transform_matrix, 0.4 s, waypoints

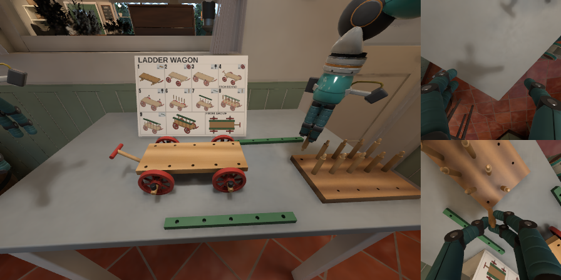R 496 -282 851, 1 0 -100, -74 67 0, 0, tips 0 -9 145, 12 12 148, -12 2 144. L 439 379 882, 1 0 -100, -85 -53 0, 118, tips 0 69 145, 12 -67 147, -12 -67 147. Base. Head -3 36. Camera 196 -5 1052, 81 -4 -58, -5 -100 0
right matrix: -0.670 -0.743 0.005 0.496 -0.743 0.670 0.005 -0.282 -0.007 -0.001 -1.000 0.851; gripper: 0.000; thumb: 0.000 -0.009 0.145; index: 0.012 0.012 0.148; middle: -0.012 0.002 0.144
left matrix: 0.534 -0.846 0.007 0.439 -0.846 -0.534 -0.003 0.379 0.007 -0.005 -1.000 0.882; gripper: 0.118; thumb: 0.000 0.069 0.145; index: 0.012 -0.067 0.147; middle: -0.012 -0.067 0.147
base: 0.000 0.000 0.000
head: -0.051 0.620

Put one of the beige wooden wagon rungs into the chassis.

right matrix: -0.539 -0.842 -0.016 0.484 -0.842 0.539 -0.003 -0.199 0.011 0.012 -1.000 0.882; thumb: 0.000 0.000 0.141; index: 0.012 -0.001 0.143; middle: -0.012 0.001 0.143
left matrix: 0.534 -0.846 0.007 0.439 -0.846 -0.534 -0.003 0.379 0.006 -0.004 -1.000 0.881; thumb: 0.000 0.068 0.145
head: -0.053 0.619
